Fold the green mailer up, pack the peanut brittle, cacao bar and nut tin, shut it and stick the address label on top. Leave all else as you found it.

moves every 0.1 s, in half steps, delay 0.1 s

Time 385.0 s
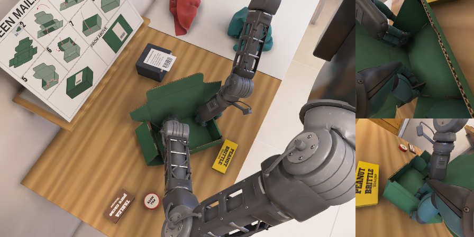C564 R521773378504599509406507466016t516533623i521563624m504564624r487563622e571670451 L475772368436576510447465423000t515462623i524447625m506449624r490457556e500682269

R504502501i499481493
R504502501
hold
Rm501492497r501495498
hold
Rt502519493i500486495m501494498r501496499
R502504501t501506498i500496499m500498499r500499500
R500506500t500499500i500501500m499501500r499502500
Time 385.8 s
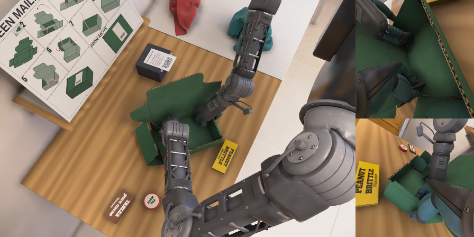C564 R522773378504600509406507466015t515534623i520563625m504563624r488562622e571670451 L475772368436576510447465423000t515462623i524447625m506449624r490457556e500682269

R500512500t500499500i500502500m499502500
R500516500
R500516500
R501514498
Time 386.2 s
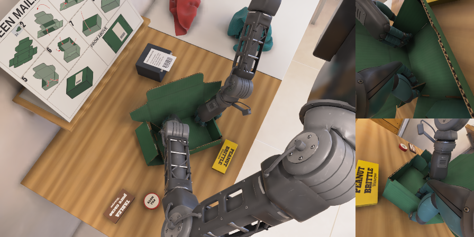C564 R521775378504599509406507466021t515530624i521566625m503566625r487564622e571671451 L475772368436576510447465423000t515462623i524447625m506449624r490457556e500682269

R503512499t500503499i499499500
R503510499i499498500r501500500
Rt500504499
Rt500501501i501499500m501501501
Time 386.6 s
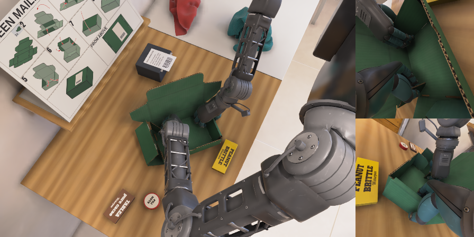C564 R521777378504599509406507466022t515529624i520566625m503566625r487564622e571672450 L475772368436576510447465423000t515462623i524447625m506449624r490457556e500682269

Rt501504499i501497499m501500500r500499500
Rt501509498i501495499m501498500
Rt501508498i500496499
Rr500499500
Rt500505499i500498499
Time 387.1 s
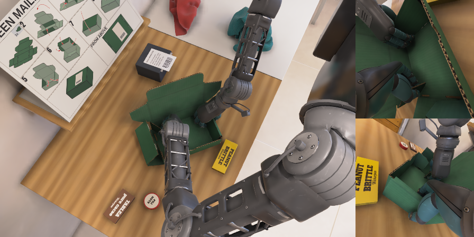C564 R521777378504599509406507466021t515530624i521565625m504565625r487564622e571673450 L475772368436576510447465423000t515462623i524447625m506449624r490457556e500682269

R503500497t501509498i500495499m500498499r500498499
Rt502520494i500489497m500495498r500497499
R504498499t504531487i499483494m500491496r500495498
R504498499
R502498501t503528488i499483494m500491497r501496499
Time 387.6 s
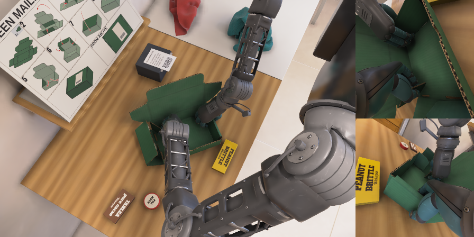C564 R522777378504599509406507466014t516535623i521563625m504563624r487562621e571673450 L475772368436576510447465423000t515462623i524447625m506449624r490457556e500682269

R501496503i500483494
R501496503r501496499
hold
R504498501
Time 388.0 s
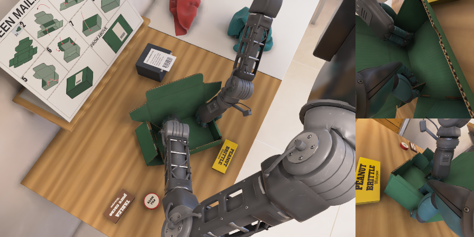C564 R522777378504599509406507466012t516536623i521562625m504562624r488562621e572673450 L475772368436576510447465423000t515462623i524447625m506449624r490457556e500682269

hold
hold
hold
R502498501498500506500
R503496499496500511500
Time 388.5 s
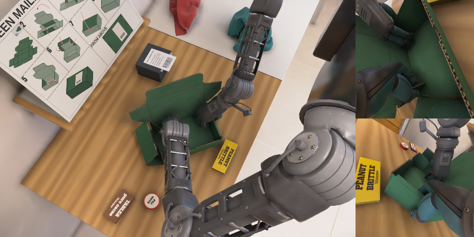C564 R522776378504599509406507466011t516536623i522562625m504562624r488562621e572673450 L475772368436576510447465423000t515462623i524447625m506449624r490457556e500682269

R503496499493500514500
R503496499492498516500e526512511
R502496501494498517500
R503496499494498519500
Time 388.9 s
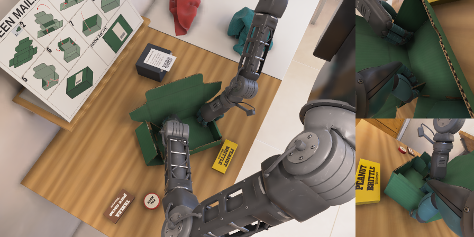C564 R522776378496600506406498466011t516536623i522562625m504562624r488562621e577675452 L475772368436576510447465423000t515462623i524447625m506449624r490457556e500682269

R504496499492498518500
R504496501492498518500
R504498501494500517500
R502498501495500513500
